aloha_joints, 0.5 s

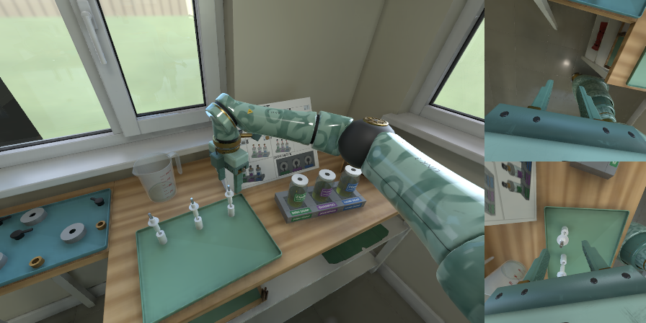R joints 94 30 -84 80 -133 113 84, 573 -176 153, 0 0 -100, -95 -31 0, 63. L joints 83 81 -62 118 139 -128 82, 401 403 227, 0 1 -100, -1 -100 -1, 46. Torso joints 282. Base. Head -24 37. Camera 168 -35 551, 73 -33 -60, -41 -91 0
[1.454, 1.411, -1.073, 2.053, 2.418, -2.229, 1.425, 0.42, 1.633, 0.530, -1.459, 1.394, -2.320, 1.974, 1.463, 0.57, 0.282, 0.000, 0.000, 0.000, -0.421, 0.648]

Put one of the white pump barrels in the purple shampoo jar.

[1.454, 1.411, -1.073, 2.053, 2.418, -2.229, 1.424, 0.42, 1.590, 0.525, -1.460, 1.383, -2.332, 1.933, 1.477, 0.30, 0.282, 0.000, 0.000, -0.001, -0.420, 0.648]
